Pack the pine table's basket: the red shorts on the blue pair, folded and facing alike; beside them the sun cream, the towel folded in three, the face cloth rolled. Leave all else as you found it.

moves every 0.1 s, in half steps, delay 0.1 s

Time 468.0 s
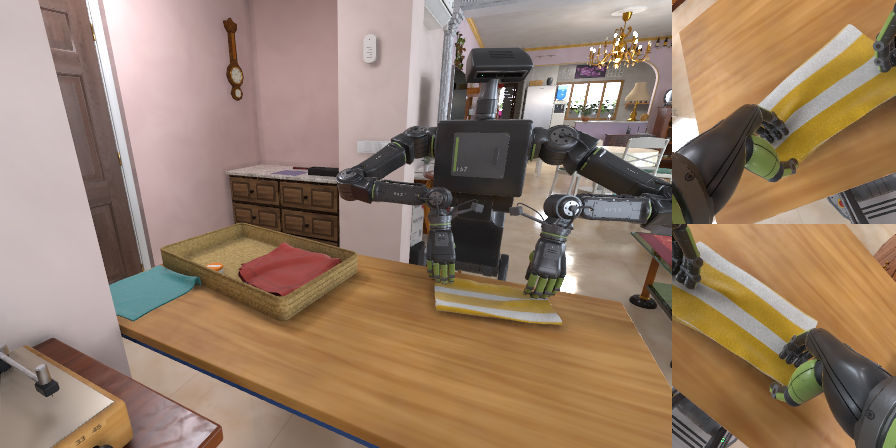C518 R585610472522592533479537410041t515519624i521575625m504574625r487575621l472576609e515554523 L633610453502591541540462583040t515481624i521425625m504426625r488425621l473423609e719557455

hold
R506480496494502504500t500496500i500504500m500505500r500505500l500505500 L506476496492502500500
R510462490490502506500t500484500i500516500m500516500r500515501l501513500 L512454488486506500500
R512456488488500508500t500478501i500520501m500518501r500520500l500518498 L514444484484508500500
R514460488488500508500t500482500i500516500m500518500r500516500 L516446482484508500500
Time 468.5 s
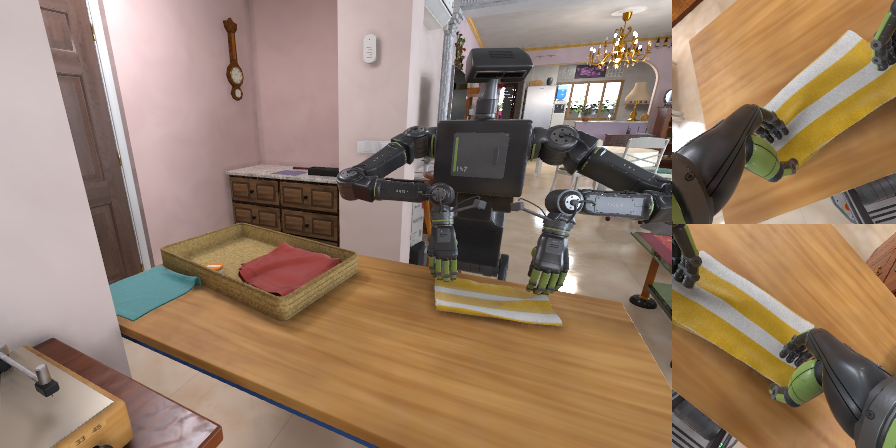C518 R586607470521593529477534409051t515514624i521580625m504580626r487580622l472582609e516552521 L634606451503593536542466584040t515481624i521425625m504426625r488425621l473423609e721555454

R522474480488502508500i500508500r500510499 L524454474486512502500
R528490474486502508500m500505499l500504498 L532462464486516502500
R534498472486502508500i500502500 L538466460488518502500
R534500472486502508500 L540468458488520502500
